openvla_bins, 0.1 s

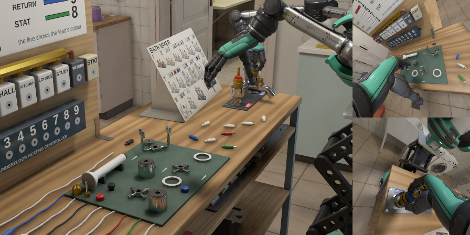R 331 -214 2006, 1 93 37, 66 27 -70, 33, tips 15 22 125, 24 70 125, 7 70 125, -10 40 66, -21 39 59. L 147 -99 1282, 0 93 37, 100 1 -2, 96, tips 15 12 123, 21 -106 124, 4 -106 125, -13 -107 122, -28 -104 102. Base. Camera 648, 0 -93 -36

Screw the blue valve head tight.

127 128 128 128 130 129 47 128 133 127 128 126 127 128 126 127 128 129 127 128 129 127 128 128 128 128 128 128 255 128 128 128 128 128 128 128 128 128 128 128 128 128 128 128 128 128 128
